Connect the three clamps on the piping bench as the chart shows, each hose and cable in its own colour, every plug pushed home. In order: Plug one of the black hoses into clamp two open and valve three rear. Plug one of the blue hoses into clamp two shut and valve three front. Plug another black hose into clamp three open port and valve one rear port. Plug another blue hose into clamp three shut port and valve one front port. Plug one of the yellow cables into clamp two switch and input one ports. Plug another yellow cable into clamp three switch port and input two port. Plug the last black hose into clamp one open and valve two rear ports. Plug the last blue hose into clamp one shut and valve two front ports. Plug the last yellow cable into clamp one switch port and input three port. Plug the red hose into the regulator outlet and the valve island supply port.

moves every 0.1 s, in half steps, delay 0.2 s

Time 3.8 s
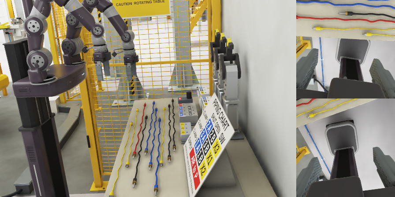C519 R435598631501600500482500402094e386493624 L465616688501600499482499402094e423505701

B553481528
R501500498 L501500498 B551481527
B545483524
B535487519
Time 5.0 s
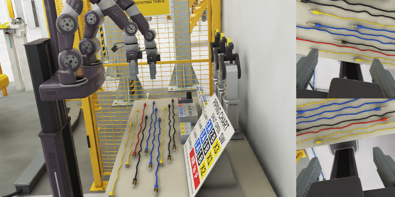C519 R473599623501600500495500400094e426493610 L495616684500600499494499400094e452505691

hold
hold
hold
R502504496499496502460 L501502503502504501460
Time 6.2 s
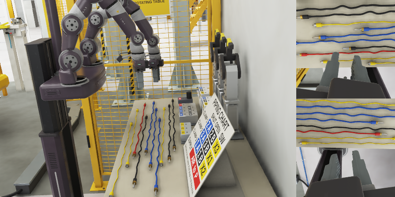C519 R480611614500600499520499402025e436498609 L500625689502600502468503405025e458510692

R525548461494468493500 L513534524512534497500
R524550458487468499500 L512536527519534502500
R524550458483466503500 L512536527523534504500
R521548459479466508500 L511536529523534506500
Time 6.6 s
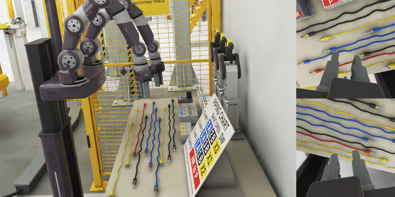C519 R486622606506600498543496410025e446504606 L503633695507600506445509417025e463515694

R520546456476468509500 L509534528524534509500
R523546455474468510500 L511532529524534509500
R522546457473468512500 L511532529524532509500
R522546457474468514500 L511534529526532510500
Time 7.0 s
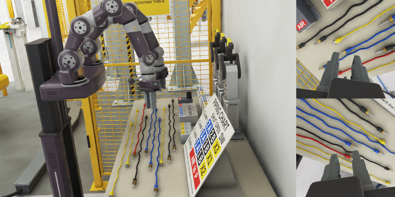C519 R491633596501599484565487425025e457514605 L506642701505598521424518437025e469524692

R522546457475468515500 L512534527525532512500
R523546455475468515500 L512534527525532513500
R523546455475468517500 L511532529525532513500
R522546457474470519500 L511532529526530516500
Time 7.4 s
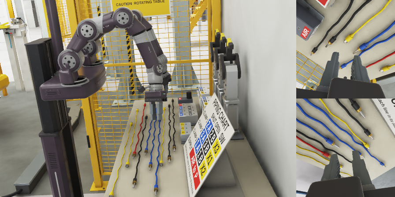C519 R496644587496594465583484446025e467527606 L509650707503593538410519461025e474534690

R522544457473472521500 L513532530527528517500
R524544458472472522500 L513532530529528518500
R524544458475472521500 L514530528527526517500
R521538463480474515500 L511528525522526514500
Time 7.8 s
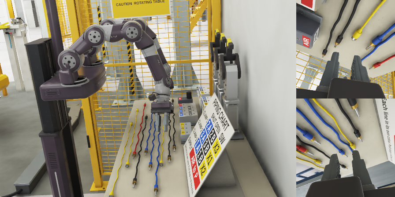C519 R501655577490584447594491468025e475542606 L512658714502584554402511486025e479546688

R519532469486478511500 L511524520517524510500
R512522479490484507500 L507514514511518505500
R507512490495490502500 L503506508505510502500
R502504496498494499500 L500502504
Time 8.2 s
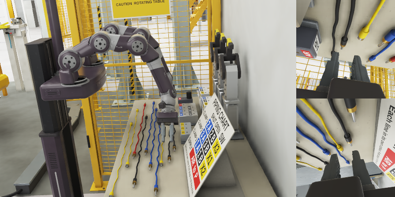C519 R506664569491576435599500485025e479558606 L514664719504575566400501505025e482557686

L499500502501502498500
hold
hold
hold
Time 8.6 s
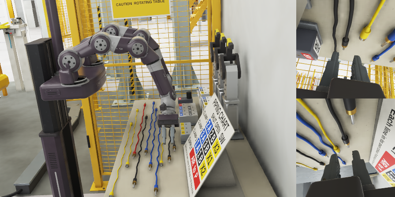C519 R507665568493575434599500489025e479560606 L515665720506574567400500508025e482559686

hold
hold
R498496499 L497496501
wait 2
R497498501
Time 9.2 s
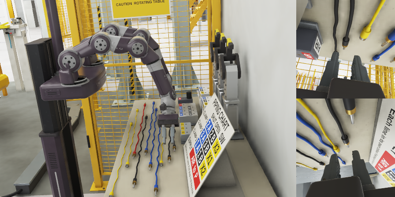C519 R507665568493575434599500489025e479560606 L515665720506574567400500508025e482559686

hold
R497504497500498500500 L498504504
R496512489 L499512511500498500500
R497524479499494502500 L502522521500496500500
R498536471499492502500 L504532530500496500500
R498540471500492500500 L504536530500496500500
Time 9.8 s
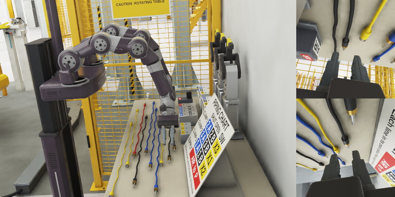C519 R507666567493575434599500490025e479561605 L515666721505574567400500508025e482561687

R498534479 L502534521
R497528488 L499526511
R496518494 L499516506
R497510497 L498508504
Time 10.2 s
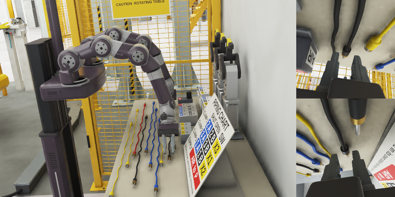C519 R507674562496574433600501495025e480569601 L516674727503574567400499505025e484569691

L497502501
hold
hold
hold
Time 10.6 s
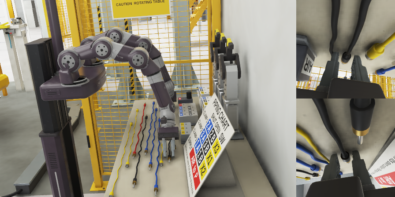C519 R507677561496574433600501495025e480572601 L516677728503574567400500505025e484572691

R497498501500500500475 L498498499500500500475
hold
hold
R498498499
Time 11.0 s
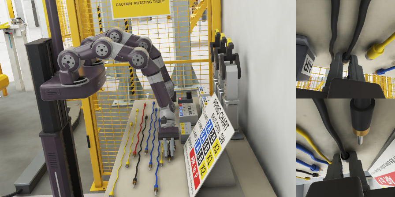C519 R507677561496574433600501495014e479572601 L516677728503574567400500505013e484571691

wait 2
R498494499 L497496501498500499500
R498488499503502499500 L497490501496498498500
R497478501505504498500 L498476499495496498500
R497464501509506495500 L498462499492494494500
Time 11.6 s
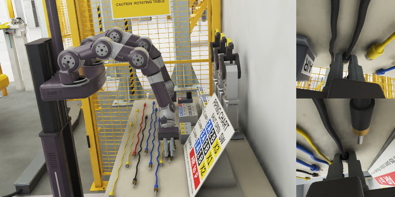C519 R507677561496574433600501495013e480571601 L516676728503575567400500505013e484571692

R497454503514508493500 L497454497488492492500
R498450505519510493500 L497448492483488490500
R498450510521512488500 L495446487480486486500
R498452514522512481500 L495450482479486484500
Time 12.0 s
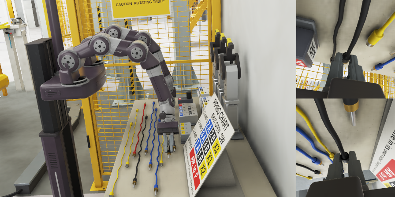C519 R507670561497579439600497491013e479562599 L516669727504579562400505501013e483562693

R498454519523512478500 L495452478478486481500
R497458521524512476500 L494452475477484478500
R496458523525512474500 L495452473476484480500
R496456523527514475500 L496452474475484482500
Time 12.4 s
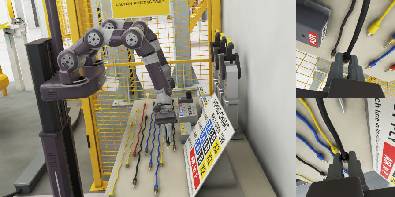C519 R507660564503588453597487481013e475546595 L516659723509587549402517489013e479546696

R499456522527516479500 L496452474475482482500
R501456522527518479500 L496452474473482481500
R499456522527518479500 L498452475473484481500
R499456522529518480500 L498450475473482481500
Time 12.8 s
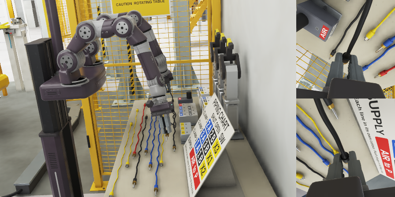C519 R507650569516594469591474467013e468534592 L515648717518592535408528473013e472533698

R501456522531518481500 L499450473472482480500
R502456525532518482500 L500452471471482482500
R505460527532518484500 L508454468470484484500
R508464530533518484500 L514456465469484486500
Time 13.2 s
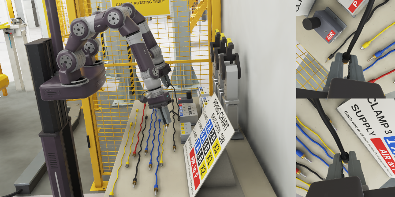C519 R507641574527595486581470449013e461524589 L515637712529594519417534456013e464523700

R511466534534520487500 L520456461466484487500
R513466534535518490500 L523460460466484487500
R512466536535516492500 L522462457466484487500
R512466536536516494500 L522460457466486487500
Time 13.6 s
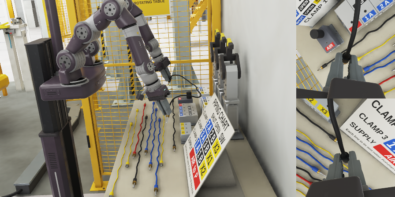C519 R509632580538593504569475431013e460515586 L519627704538592501428531438013e463513701

R513464534539514500500 L522460457466486487500
R517464534541510506500 L522460457467486485500
R517466534542506510500 L525458459467486485500
R516466533543502511500 L527458460467486485500
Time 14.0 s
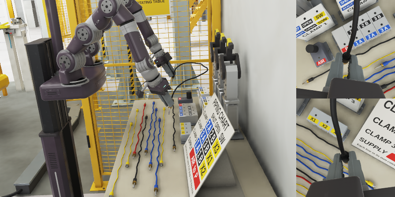C519 R513624588542587524559494419013e458512584 L524619695548586484438520424013e462508702

R516470538539502507500 L532468459470488484500
R514480546530506503500 L535482461475490487500
R515492559522506499500 L545504463481492489500
R514506575514504498500 L559528463488494492500
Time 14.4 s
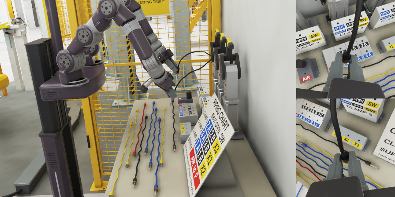C519 R516618594537581546556520420013e459514581 L529611687558577472447509415013e461507701

R514518585507504499500 L567546465494496495500
R511526591503502499500 L569556464
R510528593 L571560464497498497500
R510528593503500497500 L571562464
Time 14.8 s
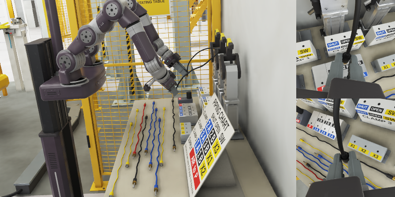C519 R520618611539573556552532421013e463517587 L543616677564569466453501412013e470517697

R508526587503502497500 L564556466499498497500
R507522576 L558548469499498497500
R504516559 L544538476
R501510540 L526526486
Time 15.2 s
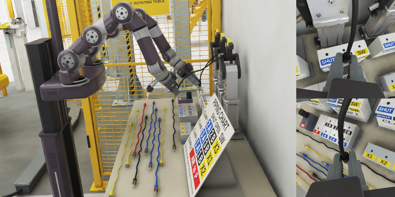C519 R523625631540572557552533421013e468521599 L559629669565568466453500412013e480534692

R499506522501500498500 L514512493
hold
R497498501
L496498498
